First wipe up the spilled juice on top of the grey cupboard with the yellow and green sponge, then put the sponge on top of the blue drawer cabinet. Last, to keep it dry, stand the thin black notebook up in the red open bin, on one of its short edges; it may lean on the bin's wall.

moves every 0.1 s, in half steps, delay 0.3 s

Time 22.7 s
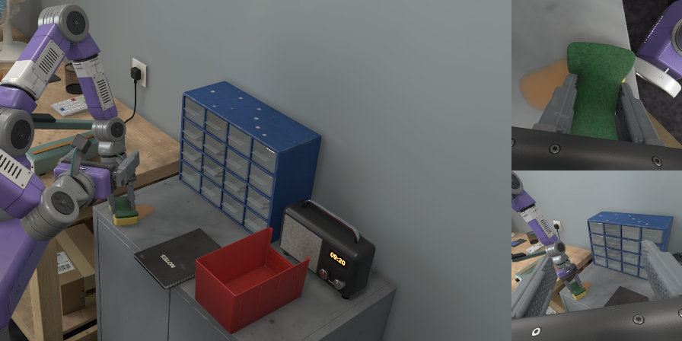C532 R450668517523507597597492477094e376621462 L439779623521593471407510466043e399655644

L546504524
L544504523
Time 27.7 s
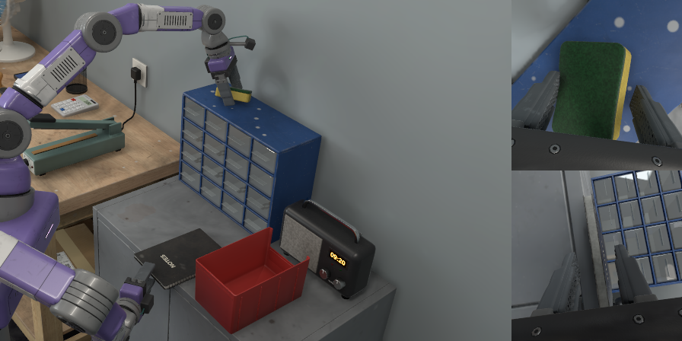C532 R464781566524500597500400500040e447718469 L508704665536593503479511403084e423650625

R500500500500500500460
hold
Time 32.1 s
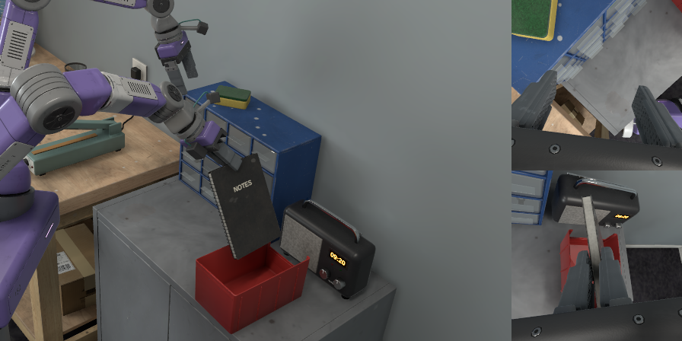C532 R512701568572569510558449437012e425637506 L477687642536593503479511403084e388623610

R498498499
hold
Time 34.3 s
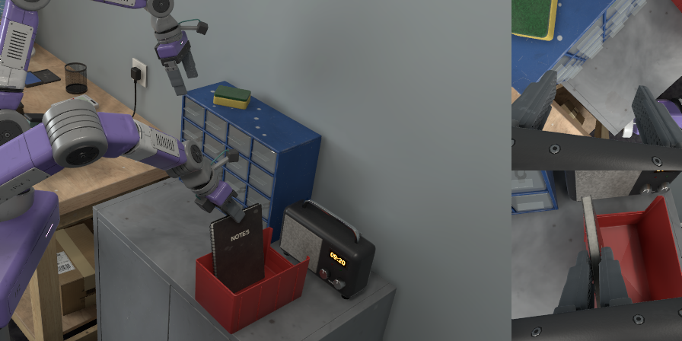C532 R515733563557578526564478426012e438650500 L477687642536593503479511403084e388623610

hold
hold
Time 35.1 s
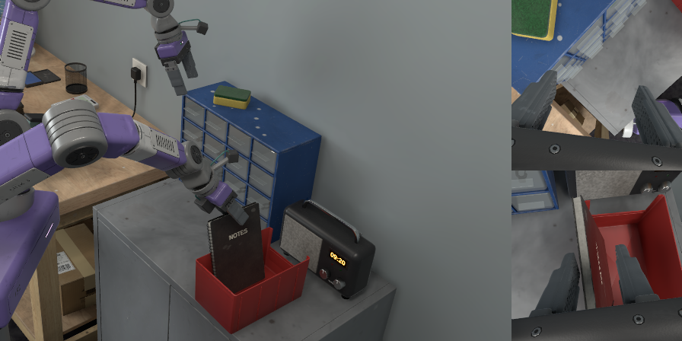C532 R514732563557578527564479426041e437649500 L477687642536593503479511403084e388623610

R427436463
R418446459
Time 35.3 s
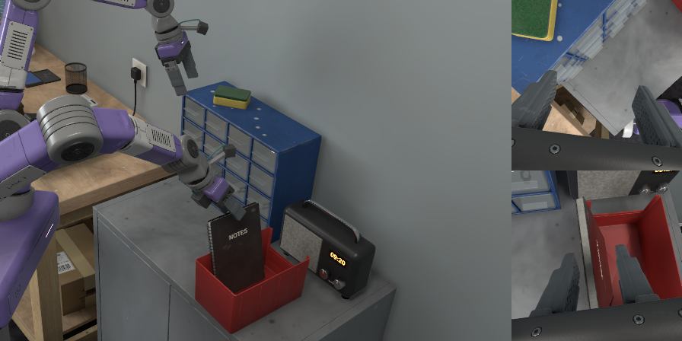C532 R511725562557578527564479426041e434644497 L477687642536593502478511403084e388623610

R418454459
R432464466
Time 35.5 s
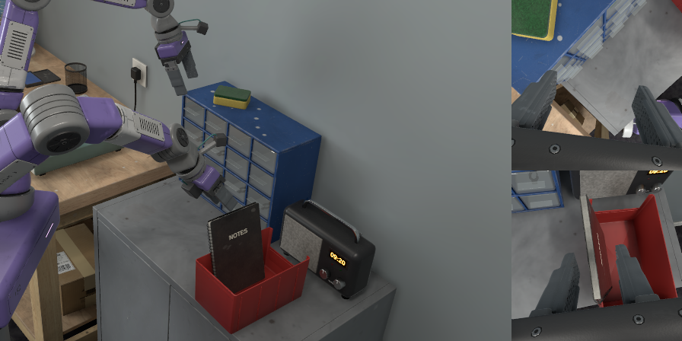C532 R503718559557578527564479426041e427637492 L477687642536593502478511403084e388623610

R454478476
R475490486
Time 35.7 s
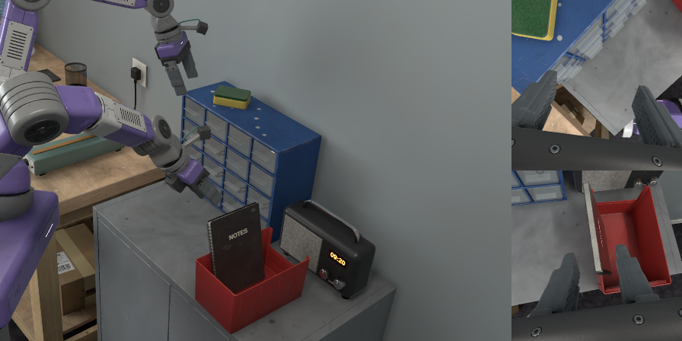C532 R494713554557578527564479426041e420631488 L477687642536593502478511403084e388623610

R491496496
hold
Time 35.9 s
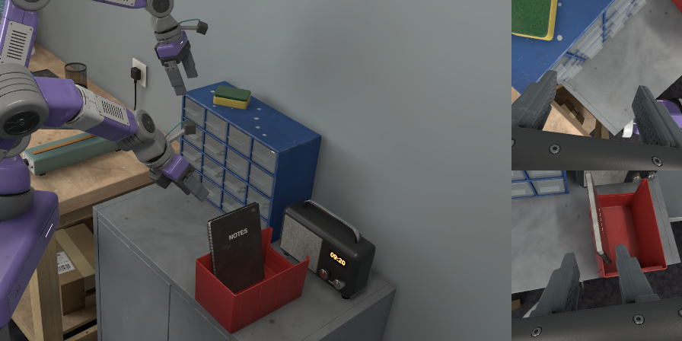C532 R489710551557578527564479426041e415628485 L476687642536593502479511403084e388623610

hold
hold
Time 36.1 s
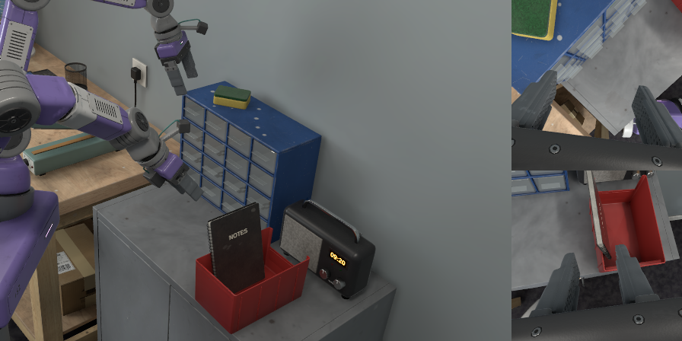C532 R488710551557578527564479426041e414627484 L477687642536593502479511403084e388623610

hold
hold
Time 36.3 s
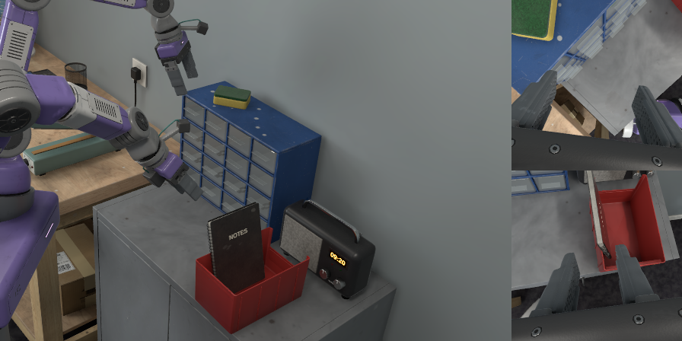C532 R488710551557578527564479426041e414627484 L477687642536593502479511403084e388623610

hold
hold
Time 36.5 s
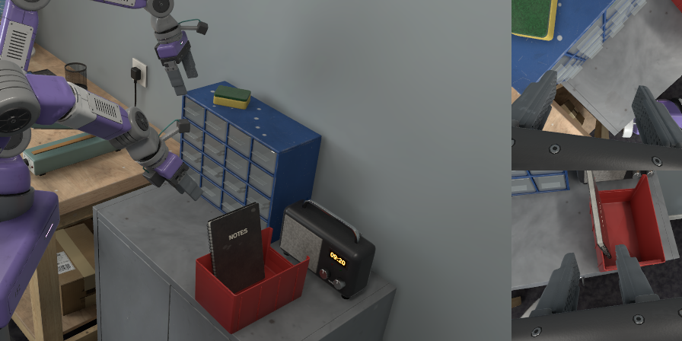C532 R488710551557578527564479426041e414627484 L477687642536593503479511403084e388623610

hold
hold
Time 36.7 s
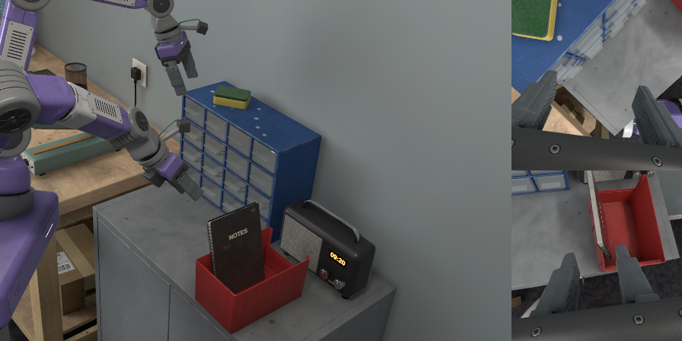C532 R488710551557578527564479426041e414627484 L477687642536593503479511403084e388623610

hold
hold
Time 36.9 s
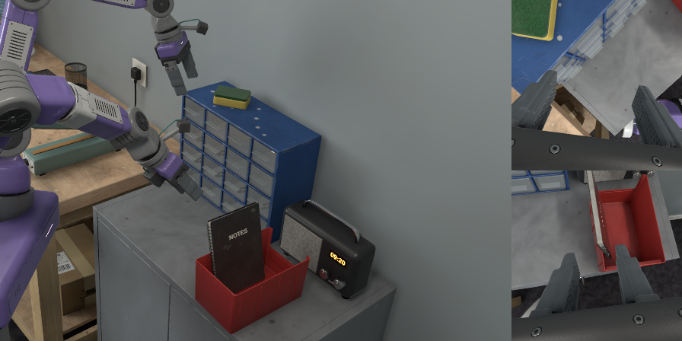C532 R488710551557578527564479426041e414627484 L477687642536593503479511403084e388623610

hold
hold
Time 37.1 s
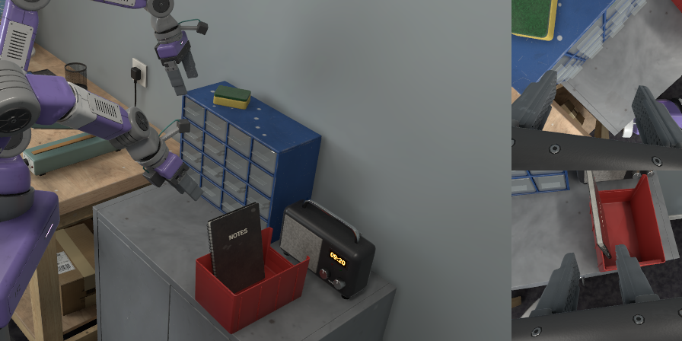C532 R488710551557578527564479426041e414627484 L477687642536593503479511403084e388623610

hold
hold
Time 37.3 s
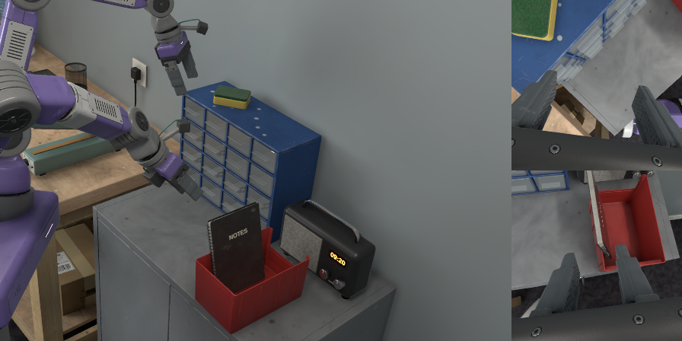C532 R488710551557578527564479426041e414627484 L477687642536593503479511403084e388623610

hold
hold
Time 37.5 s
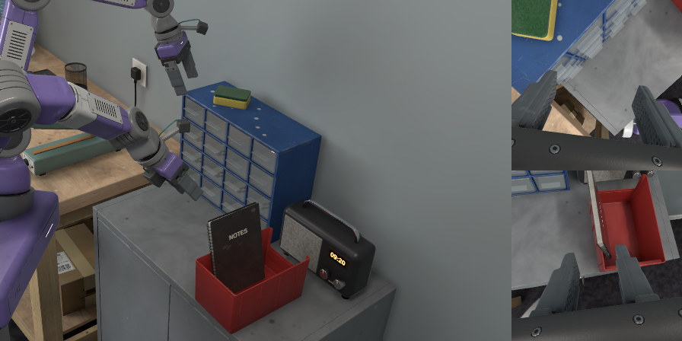C532 R488710551557578527564479426041e414627484 L477687642536593503479511403084e388623610

done
